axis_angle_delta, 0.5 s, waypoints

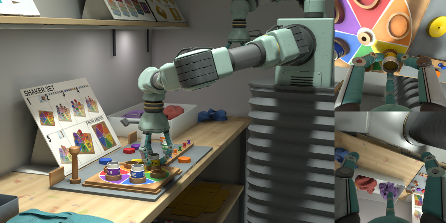R 408 -325 306, 0 0 -100, 0 100 0, 142, tips 0 -82 147, 71 41 147, -71 41 147. L 393 394 56, 0 0 -100, 80 -60 0, 34, tips 0 25 146, 21 -12 146, -21 -13 146. Base. Camera -368 1642 447, 49 -86 -16, -87 -50 0

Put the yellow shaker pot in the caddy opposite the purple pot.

right position: 0.0 0.0 0.0; rotation: 0.34 0.94 -0.09 0.1
left position: 0.3 -0.9 3.2; rotation: -0.03 0.08 1.00 1.8; gripper: 5.0; thumb: 0.0 0.8 0.0; index: 0.7 -0.5 0.0; middle: -0.7 -0.4 0.0
base: 0.0 0.0 0.0
